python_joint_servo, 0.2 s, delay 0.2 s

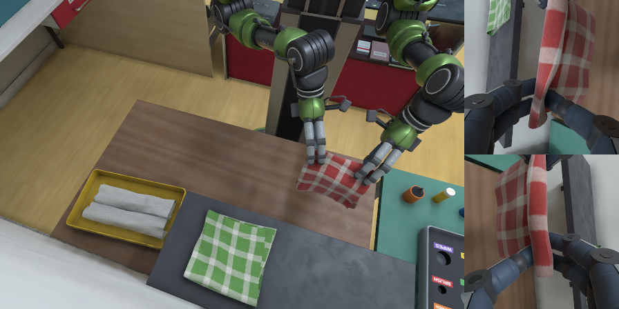R joints -46 -12 125 0 -92 33, 419 63 325, 79 32 -52, 56 -3 83, 1, tips 0 -9 144, 12 10 146, -12 9 146. L joints 10 -22 133 19 -101 -24, 434 172 324, 75 -41 -52, -56 3 -83, 2, tips 0 9 144, 12 -9 146, -12 -11 146. Torso joints 833. Base. Camera 762 -21 902, -45 -16 -88, -29 96 -2
right.servo_j([-0.808, -0.207, 2.182, 0.003, -1.602, 0.578])
right.gripper.move(0.001)
right.move_thumb(0.000, -0.009, 0.144)
right.move_index(0.012, 0.010, 0.146)
right.move_middle(-0.012, 0.009, 0.146)
left.servo_j([0.173, -0.380, 2.318, 0.337, -1.759, -0.418])
left.gripper.move(0.002)
left.move_thumb(0.000, 0.009, 0.144)
left.move_index(0.012, -0.009, 0.146)
left.move_middle(-0.012, -0.011, 0.146)
torso.move(0.833)
base.move(0.000, 0.000, 0.000)

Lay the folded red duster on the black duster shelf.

right.servo_j([-0.716, -0.052, 2.077, 0.017, -1.633, 0.485])
right.gripper.move(0.000)
right.move_thumb(0.000, 0.008, 0.135)
right.move_index(0.012, -0.005, 0.140)
right.move_middle(-0.012, -0.005, 0.140)
left.servo_j([0.194, -0.188, 2.210, 0.353, -1.815, -0.415])
left.gripper.move(0.000)
left.move_thumb(0.000, -0.008, 0.134)
left.move_index(0.012, 0.005, 0.139)
left.move_middle(-0.012, 0.003, 0.140)
